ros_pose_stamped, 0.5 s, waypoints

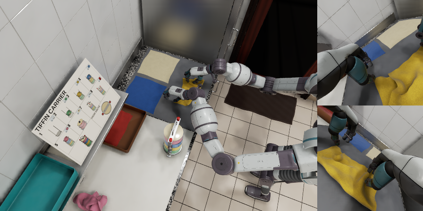R 839 -205 33, 22 1 -98, 97 14 22, 25, tips 22 36 152, 30 80 153, 6 83 154. L 914 -9 36, 24 0 -97, -97 8 -24, 33, tips 21 -31 153, 30 -84 154, 6 -85 155. Base. Camera 625 895 1519, 20 -47 -86, -92 -40 0
right_pose: {position: {x: 0.8386, y: -0.2049, z: 0.0329}, orientation: {x: 0.653, y: 0.749, z: 0.074, w: 0.080}}
right_gripper: {position: 0.0251}
right_thumb: {thumb_x: 0.0219, thumb_y: 0.0364, thumb_z: 0.1521}
right_index: {index_x: 0.0297, index_y: 0.0804, index_z: 0.1535}
right_middle: {middle_x: 0.0056, middle_y: 0.0834, middle_z: 0.1538}
left_pose: {position: {x: 0.9137, y: -0.0086, z: 0.0356}, orientation: {x: -0.674, y: 0.729, z: -0.082, w: 0.090}}
left_gripper: {position: 0.0327}
left_thumb: {thumb_x: 0.0212, thumb_y: -0.0310, thumb_z: 0.1530}
left_index: {index_x: 0.0299, index_y: -0.0836, index_z: 0.1541}
left_middle: {middle_x: 0.0058, middle_y: -0.0846, middle_z: 0.1547}
base: {forward: 0.0000, left: 0.0000, turn_left: 0.000}

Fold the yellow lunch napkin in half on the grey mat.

right_pose: {position: {x: 0.8534, y: -0.2104, z: 0.0488}, orientation: {x: 0.652, y: 0.755, z: 0.044, w: 0.044}}
right_gripper: {position: 0.0310}
right_thumb: {thumb_x: 0.0213, thumb_y: 0.0323, thumb_z: 0.1533}
right_index: {index_x: 0.0297, index_y: 0.0838, index_z: 0.1548}
right_middle: {middle_x: 0.0056, middle_y: 0.0840, middle_z: 0.1544}
left_pose: {position: {x: 0.8819, y: -0.0146, z: 0.0430}, orientation: {x: -0.669, y: 0.741, z: -0.041, w: 0.046}}
left_gripper: {position: 0.0325}
left_thumb: {thumb_x: 0.0213, thumb_y: -0.0312, thumb_z: 0.1540}
left_index: {index_x: 0.0299, index_y: -0.0838, index_z: 0.1541}
left_middle: {middle_x: 0.0058, middle_y: -0.0845, middle_z: 0.1548}
base: {forward: 0.0001, left: 0.0001, turn_left: 0.000}
